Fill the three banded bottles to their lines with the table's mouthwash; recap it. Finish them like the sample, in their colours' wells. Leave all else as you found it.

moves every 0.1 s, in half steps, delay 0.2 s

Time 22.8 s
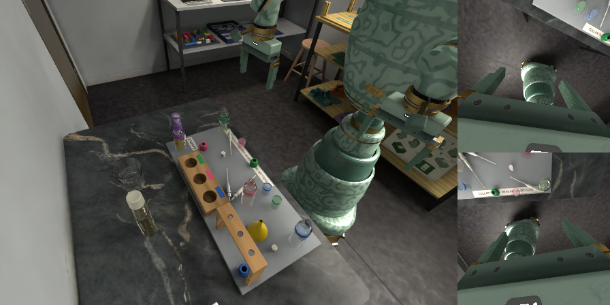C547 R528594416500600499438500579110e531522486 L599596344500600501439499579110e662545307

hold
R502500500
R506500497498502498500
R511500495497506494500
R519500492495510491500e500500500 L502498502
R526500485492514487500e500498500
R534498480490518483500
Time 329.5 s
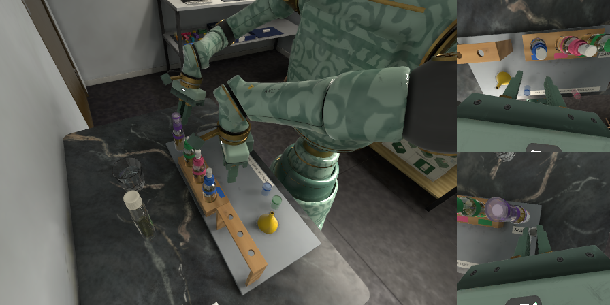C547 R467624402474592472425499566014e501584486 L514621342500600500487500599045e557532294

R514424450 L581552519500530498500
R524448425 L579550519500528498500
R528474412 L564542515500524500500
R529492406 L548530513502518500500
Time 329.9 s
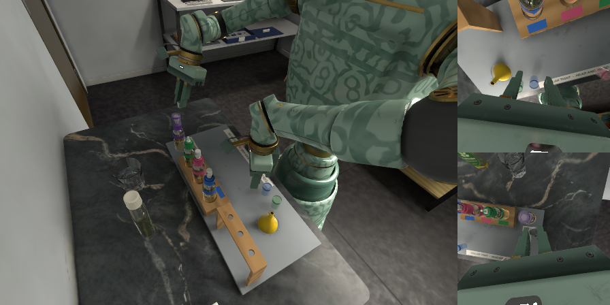C547 R470606395475592472425500566014e493578476 L531632346500600500510500600045e560539291

R531502404e493514402 L527514507
R530506410e502516409 L508504503500502500500
R521518435
R512528464
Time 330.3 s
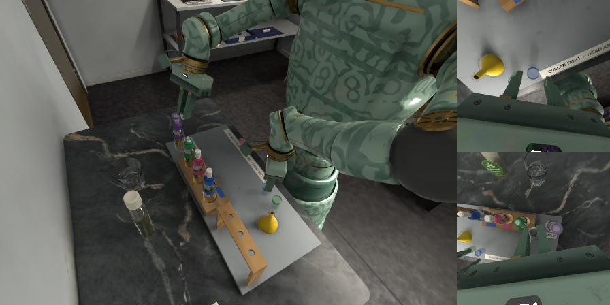C547 R476605374475593472425500566014e490580455 L540637348500600501520499598045e560543290

R507522487
hold
hold
hold
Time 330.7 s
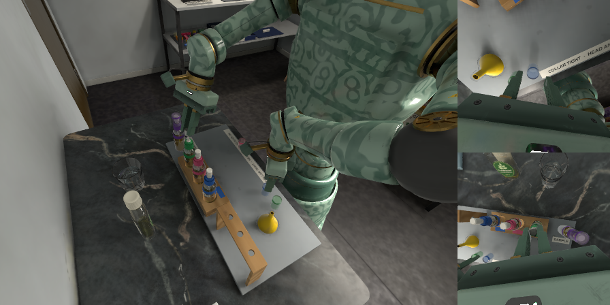C547 R478609367475593472425500566014e492583451 L540638348500600501520499598045e560543290

hold
hold
hold
hold
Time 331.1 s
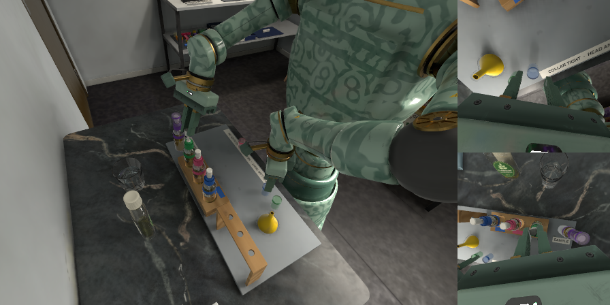C547 R478609367475593472425500566014e492583451 L540638348500600501520499598045e560543290

hold
hold
hold
hold
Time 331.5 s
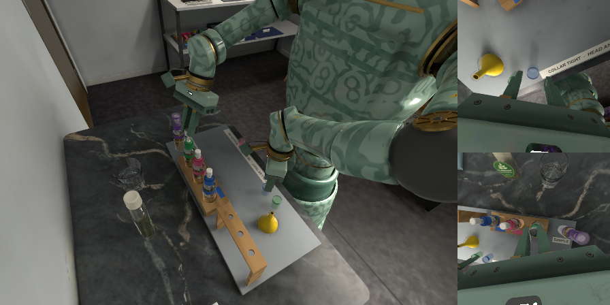C547 R478609367475593472425500566014e492583451 L540638348500600501520499598045e560543290

hold
hold
hold
hold
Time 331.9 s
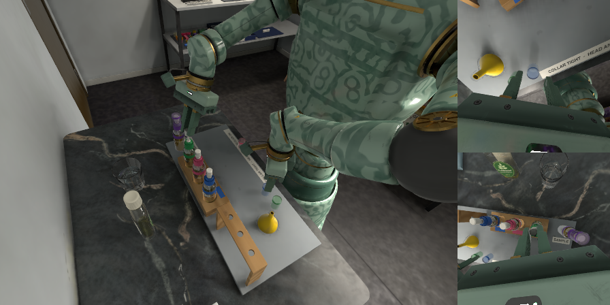C547 R478609367475593472425500566014e492583451 L540638348500600501520499598045e560543290

hold
hold
hold
hold
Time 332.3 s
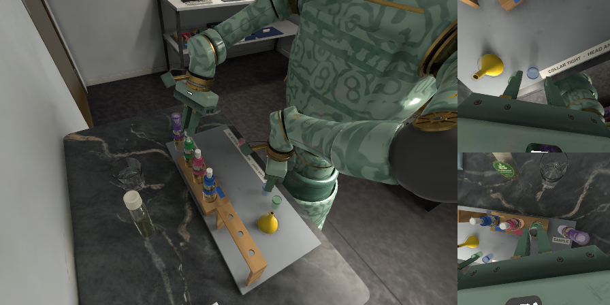C547 R478609367475593472425500566014e492583451 L540638348500600501520499598045e560543290

R500508502
R502518504
R502520504
R500518502
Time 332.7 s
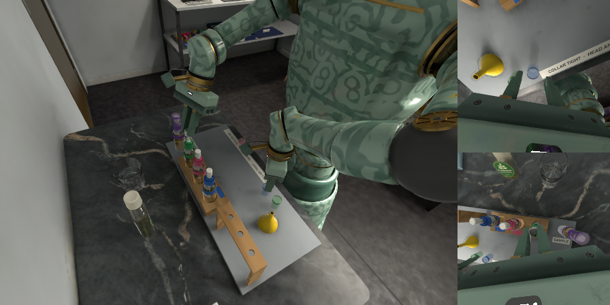C547 R478610368475593472425500566014e493584452 L540638348500600501520499598045e560543290

R500510500
hold
hold
hold
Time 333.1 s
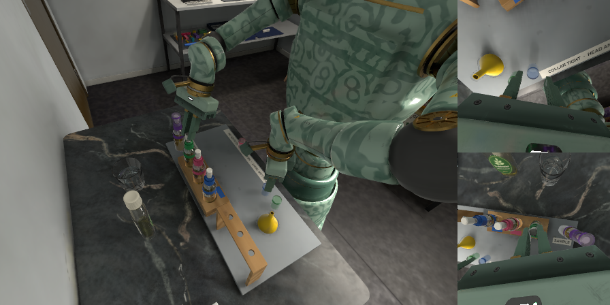C547 R478614368475593472425500566014e494585452 L540638348500600501520499598045e560543290

hold
hold
R500506500
R500514500
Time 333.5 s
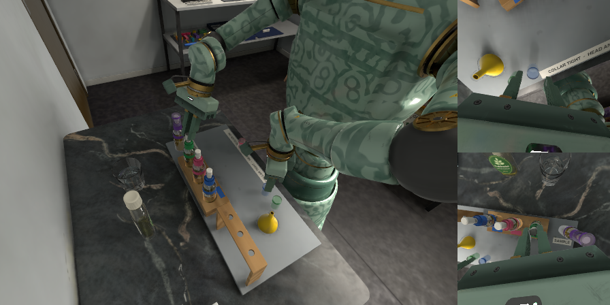C547 R478614368475593472425500566014e494585452 L540638348500600501520499598045e560543290

R502520502
R502526502
R500532502
R500538502
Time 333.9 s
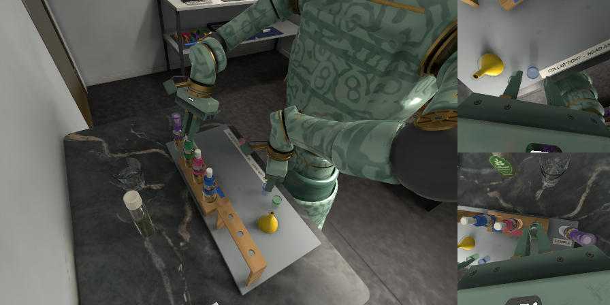C547 R478614368474592471425500566014e494586453 L540637348500600501520499598045e560543290

R500536502504500498500
R500530502
R502514502
R500498502
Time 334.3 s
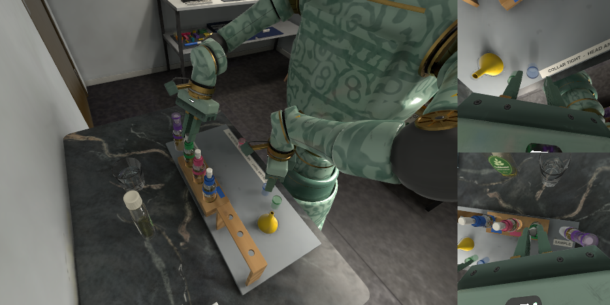C547 R478615368473591470425500566015e495587453 L540638348500600501520499598045e560543290

R500484500
R500472500
R502476502
L502498500
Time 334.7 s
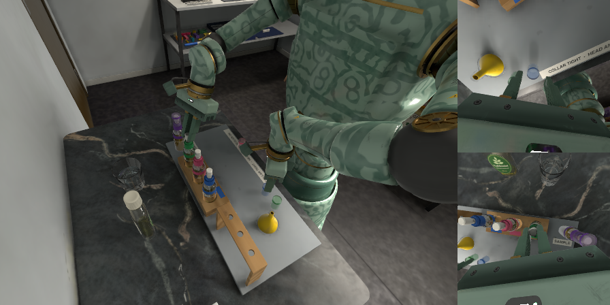C547 R478613368474592471425500566015e493585452 L539638348500600501520499598045e560543290

R500496500
hold
R502498502
hold
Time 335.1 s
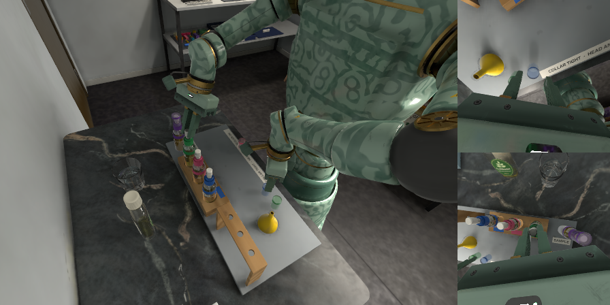C547 R478611368474592471425500566015e493584452 L540637348500600501520499598045e560542290

hold
hold
hold
hold
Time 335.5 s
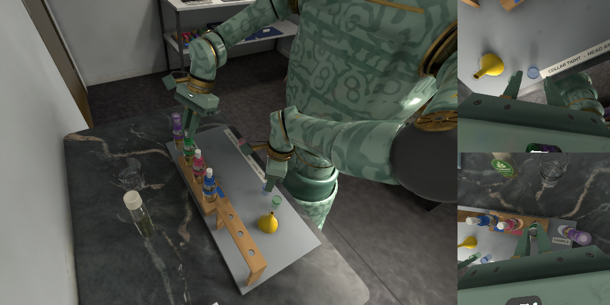C547 R478611368474592471425500566015e493584452 L540637348500600501520499598045e560542290

hold
hold
hold
hold
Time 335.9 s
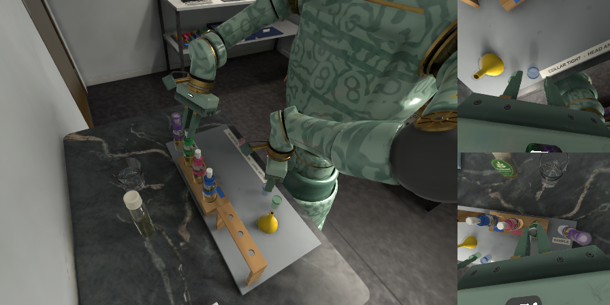C547 R478611368474592471425500566015e493584452 L540637348500600501520499598045e560542290

hold
hold
hold
hold
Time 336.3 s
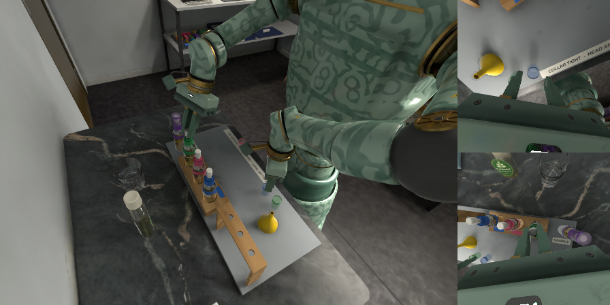C547 R478611368474592471425500566015e493584452 L540637348500600501520499598045e560542290

hold
hold
hold
hold
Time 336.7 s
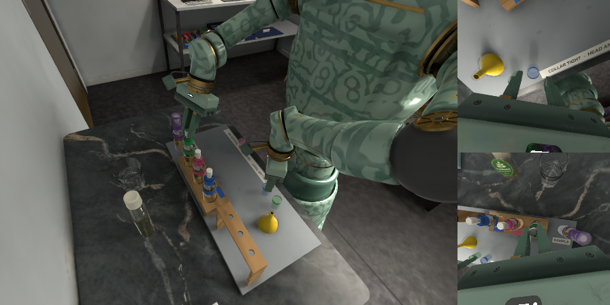C547 R478611368474592471425500566015e493584452 L540637348500600501520499598045e560542290

hold
hold
hold
hold
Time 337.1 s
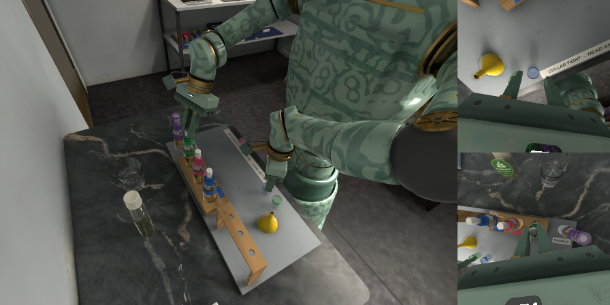C547 R478611368474592471425500566015e493584452 L540637348500600501520499598045e560542290

hold
hold
hold
hold
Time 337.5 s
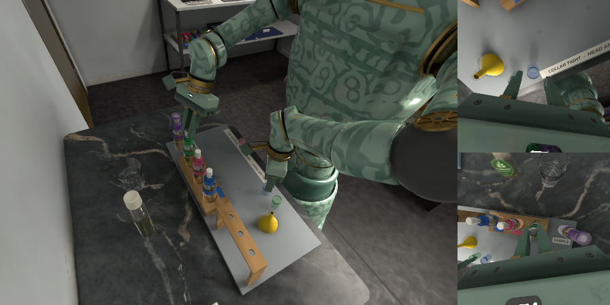C547 R478611368474592471425500566015e493584452 L540637348500600501520499598045e560542290

hold
hold
hold
hold
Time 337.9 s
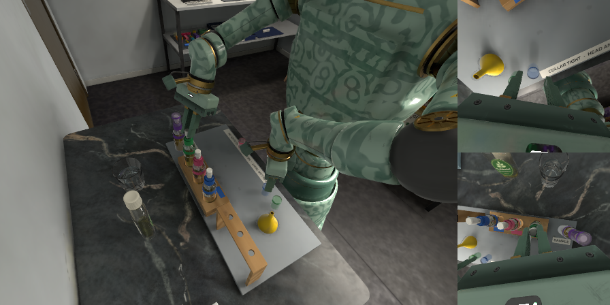C547 R478611368474592471425500566015e493584452 L540637348500600501520499598045e560542290

hold
hold
hold
hold
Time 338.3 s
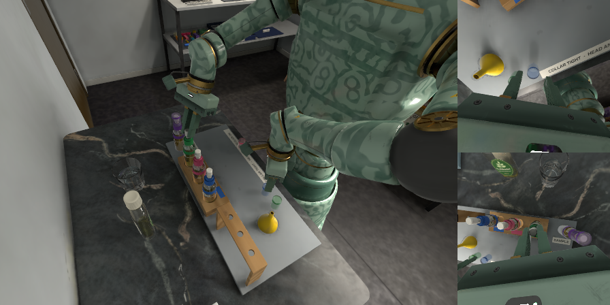C547 R478611368474592471425500566015e493584452 L540637348500600501520499598045e560542290

hold
hold
hold
hold
